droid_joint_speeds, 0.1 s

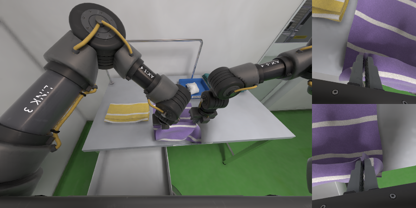R joints 111 31 -119 130 -65 -8 1, 449 -219 919, 18 1 -98, 7 -100 0, 5. L joints 114 -16 -117 112 -65 -7 40, 440 -37 918, 38 3 -93, 7 -100 0, 7. Torso joints 707. Base. Head 0 47. Camera 130 0 1402, 68 0 -73, 0 -100 0

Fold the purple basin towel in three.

[-0.18, 0.00, -0.06, -0.12, 0.08, -0.41, -0.17, 1.00, -0.20, -0.07, -0.16, -0.16, -0.10, -0.34, -0.04, 0.93, 0.002, 0.000, 0.000, 0.00, 0.00, 0.00]
